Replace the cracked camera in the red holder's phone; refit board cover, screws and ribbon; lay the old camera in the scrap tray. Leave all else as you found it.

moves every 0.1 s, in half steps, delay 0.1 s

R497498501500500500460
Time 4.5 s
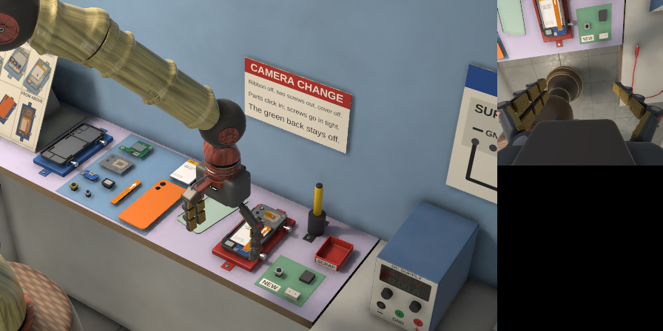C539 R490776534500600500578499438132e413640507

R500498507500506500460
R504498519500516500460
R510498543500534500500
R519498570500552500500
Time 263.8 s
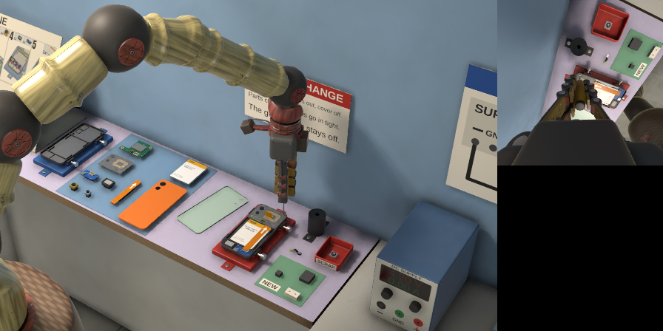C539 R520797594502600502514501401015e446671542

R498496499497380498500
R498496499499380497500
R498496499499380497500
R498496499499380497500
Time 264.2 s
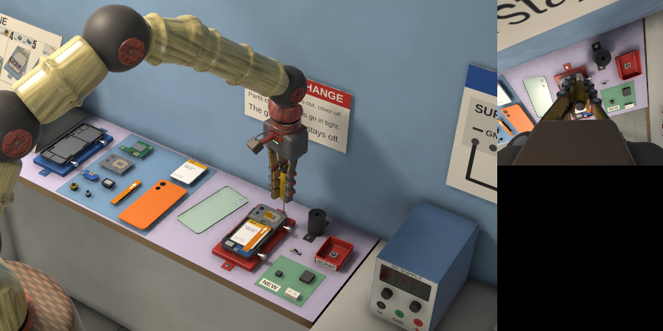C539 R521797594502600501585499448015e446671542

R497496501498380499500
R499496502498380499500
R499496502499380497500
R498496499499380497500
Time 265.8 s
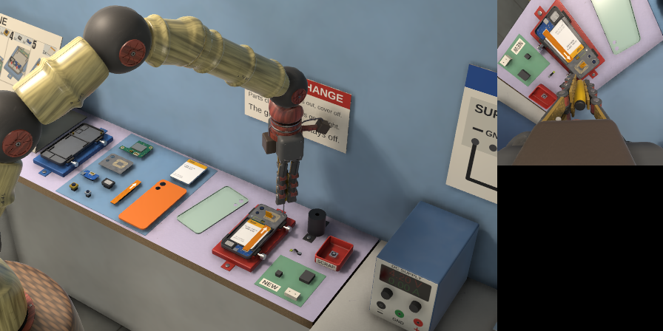C539 R521798595501600502474499597015e447672542

R498500499502594501500
R498500499502616501500
R498500499502618501500
R498500499502618501500
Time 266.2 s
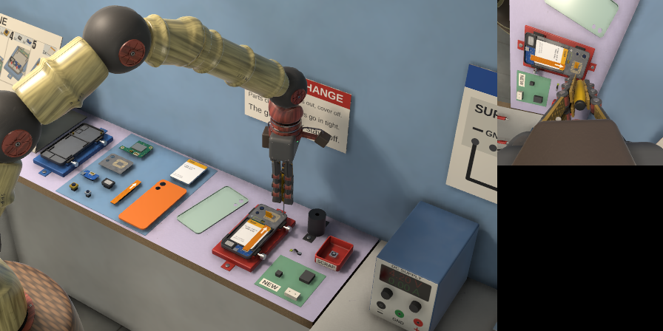C539 R521798595502600502554498584015e446671542

R498500499502618501500
R498500499502618501500
R498500499502620501500
R497500498503620502500
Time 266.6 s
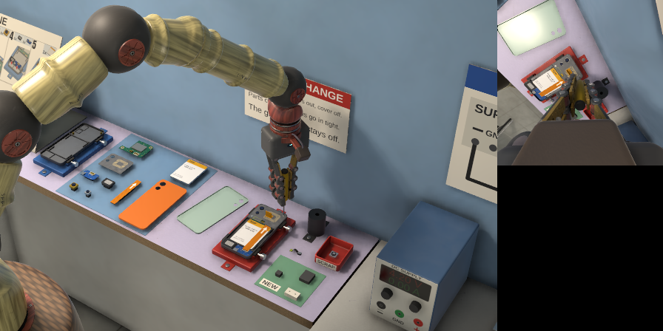C539 R521798595502600501599498514015e446671542

R497500498503618502500
R497500498503618502500
R497500498501618503500
R497500498501618503500
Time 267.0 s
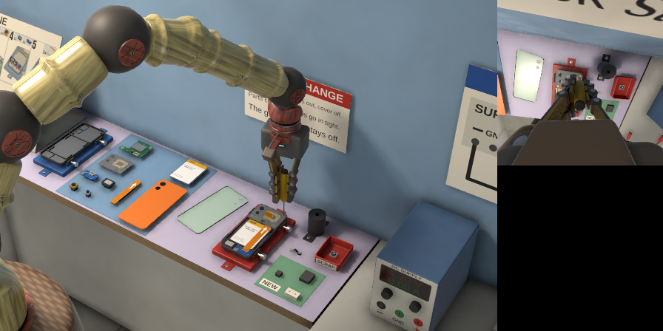C539 R521798595502600501583499443015e446671542

R497500498502620501500
R497500498503620502500
R497500498503618502500
R497500498502618501500
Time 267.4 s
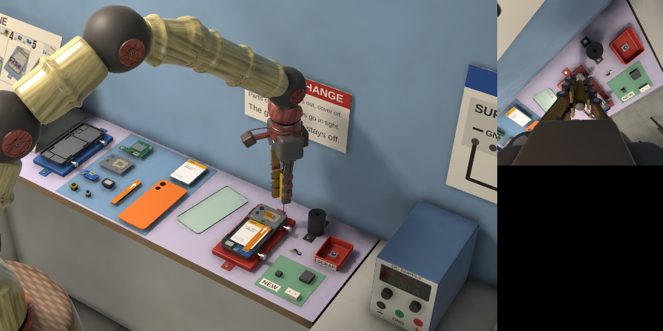C539 R520798595502600502511501401015e446671542

R496500499501618503500
R496500499501618503500
R497500498502618501500
R497500498502618501500
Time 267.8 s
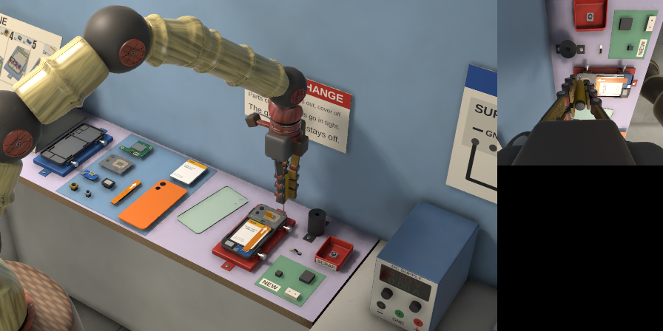C539 R520798595502600501432502427015e446671542

R497500498502614501500
R498500499501586503500
R498500499502554501500
R497496498500526500500
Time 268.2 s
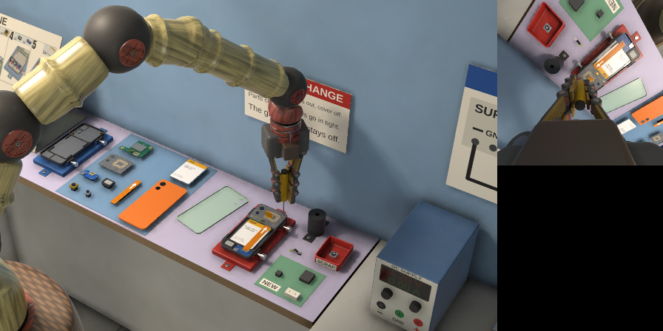C539 R520798595501600502401502483015e447671542

R496492499500502500500
R496490499498452499500
R497492498498406499500
R498494499499384497500
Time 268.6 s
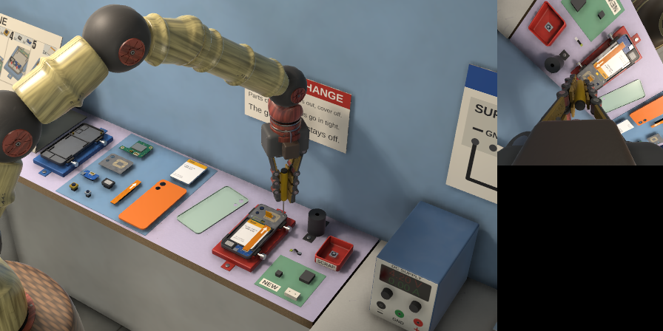C539 R520797595501600501412502452015e446671542

R499496497499382497500
R499496497499380497500
R498496499498380499500
R498496499498380499500
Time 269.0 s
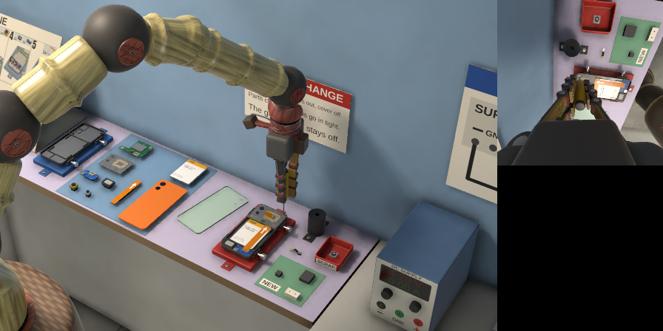C539 R520797595501600501492501400015e446671542

R498498499498380496500
R498498499499380497500
R498496499499380497500
R498494499499380497500
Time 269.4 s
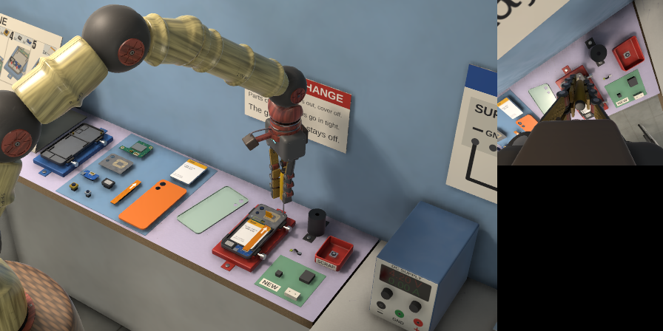C539 R521797595502600502564500423015e446671542

R498496499498380496500
R497496501497380498500
R497496501497380498500
R499496502499380497500
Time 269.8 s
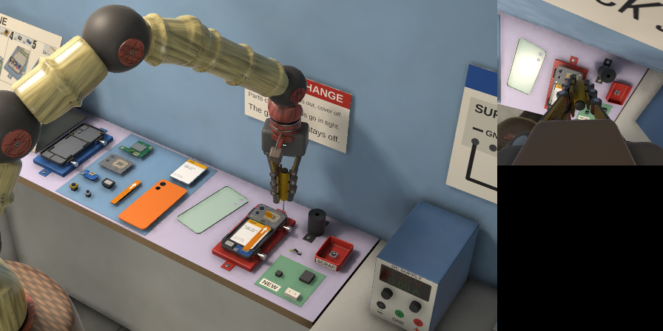C539 R521797595502600501600498500015e446671542

R498496499499380497500
R498496499499380497500
R497496501498380499500
R497496501498380499500
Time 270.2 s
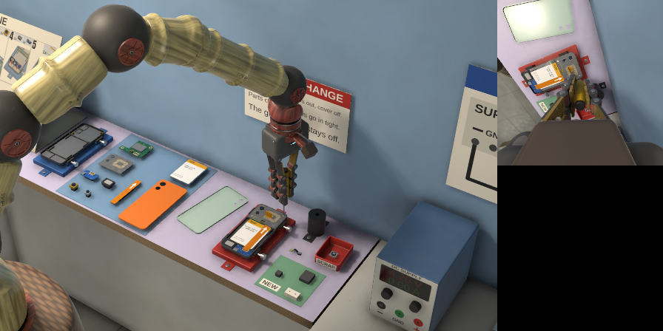C539 R521797595502600502563498577015e446671542

R497496501499380497500
R497496498499380497500
R497498498499388497500
R497502498499430497500
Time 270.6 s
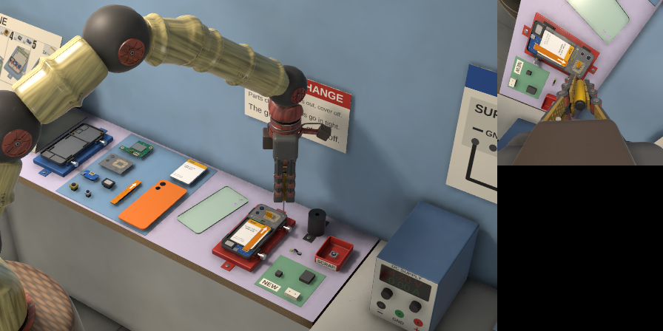C539 R520797595502600502482498598015e446671542

R497504501500474500500
R497502501500496500500
hold
hold
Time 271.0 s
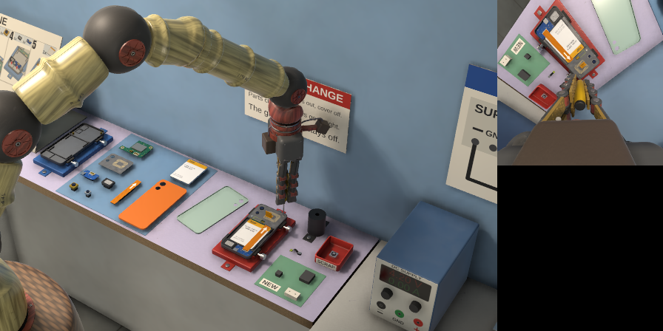C539 R520798595502600502471499596015e446671542

R498500499502548501500
R498500499502596501500
R498500499502616501500
R497500498502618501500
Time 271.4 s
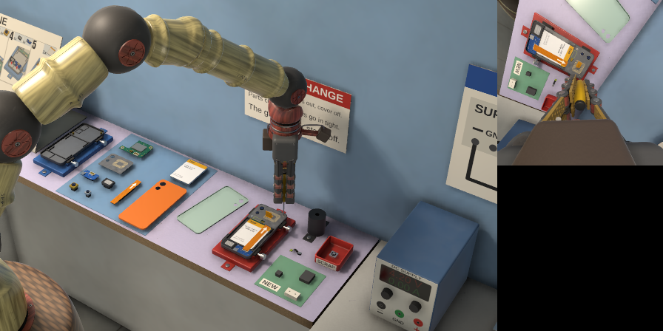C539 R521798595502600502524498597015e446671542

R497500498503618502500
R497500498502618504500
R498500499502618504500
R497500498501620503500
